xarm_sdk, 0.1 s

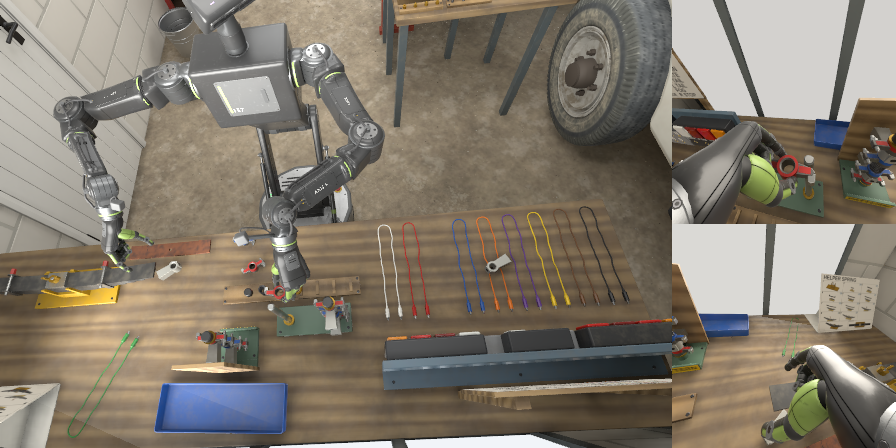R 520 -371 208, 25 36 -90, 83 -56 0, 55, tips 15 -1 124, 15 95 125, 7 43 74, -10 40 66, -21 39 59. L 680 82 276, 23 -40 -89, -87 -50 0, 14, tips 15 -27 124, 15 -67 125, 6 -45 63, -10 -43 56, -22 -41 51. Base. Camera 908 307 1167, -41 -8 -91, 5 99 -11
right.set_servo_cartesian([519.8, -371.5, 208.0, 179.8, -26.2, 56.1])
right.set_gripper_position(486)
right.move_thumb(15.1, -0.8, 124.1)
right.move_index(15.1, 94.6, 125.5)
right.move_middle(6.6, 43.4, 74.0)
right.move_ring(-9.7, 39.9, 65.8)
right.move_little(-21.4, 39.2, 59.4)
left.set_servo_cartesian([680.1, 82.4, 275.9, -180.0, -27.6, -60.1])
left.set_gripper_position(125)
left.move_thumb(14.9, -26.6, 123.8)
left.move_index(15.2, -66.7, 125.2)
left.move_middle(6.3, -44.7, 62.7)
left.move_ring(-10.0, -43.1, 55.9)
left.move_little(-21.9, -41.2, 50.6)
base.move(0.0, 0.0, 0.0)

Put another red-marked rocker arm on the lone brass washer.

right.set_servo_cartesian([519.5, -371.3, 208.3, 179.8, -26.1, 56.1])
right.move_thumb(15.1, -0.9, 124.1)
right.move_index(15.1, 94.8, 125.4)
right.move_middle(6.6, 43.5, 74.1)
right.move_ring(-9.8, 39.9, 66.2)
right.move_little(-21.4, 39.1, 59.8)
left.set_servo_cartesian([689.7, 72.1, 275.8, -180.1, -27.1, -59.6])
left.set_gripper_position(0)
left.move_thumb(17.1, -43.2, 119.2)
left.move_index(17.6, -49.8, 120.3)
left.move_middle(6.3, -44.7, 62.6)
left.move_ring(-10.1, -43.3, 55.8)
left.move_little(-21.5, -41.3, 50.5)
base.move(0.0, -0.1, 0.0)
